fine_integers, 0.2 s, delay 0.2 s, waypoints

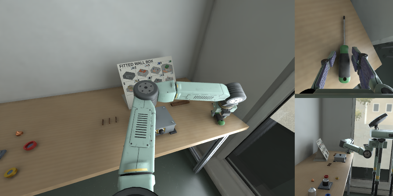R 550 -558 29, 27 -40 -88, -46 -85 25, 46. Base. Head -16 37. Camera 239 -23 491, 77 -21 -61, -27 -96 0
55050,-55821,2906,26838,-6043,5082,4579,0,0,0,-2724,6524

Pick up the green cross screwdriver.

54619,-55581,3315,26804,-6173,5046,579,0,-14,1,-2709,6524
